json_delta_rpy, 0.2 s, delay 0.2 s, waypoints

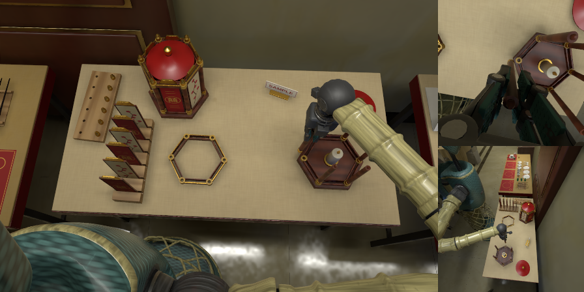R 599 -444 273, 1 1 -100, 6 -100 -1, 14. Base. Camera 156 -255 1252, 33 8 -94, 19 -98 -1

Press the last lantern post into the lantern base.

{"arm": {"position": {"x": -1.4, "y": -27.8, "z": -56.7}, "rotation": {"roll": -0.7, "pitch": -0.2, "yaw": -0.1}, "grip": 0.00}}
